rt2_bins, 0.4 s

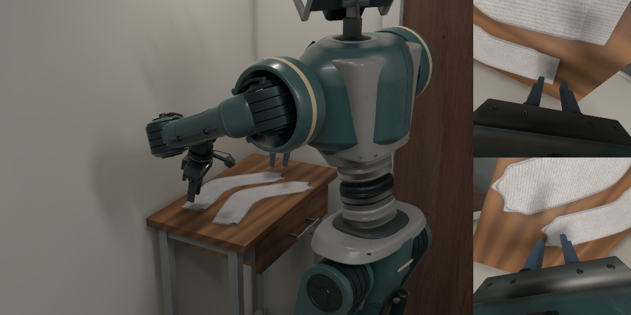R 517 -346 852, 7 10 -99, 53 84 12, 32. L 545 -3 853, 28 -2 -96, -40 91 -13, 32. Base. Camera -692 1090 1590, 65 -67 -36, -72 -69 -3

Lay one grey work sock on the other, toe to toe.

0 134 127 102 128 128 125 180 126 118 103 128 128 128 182 128 128 128
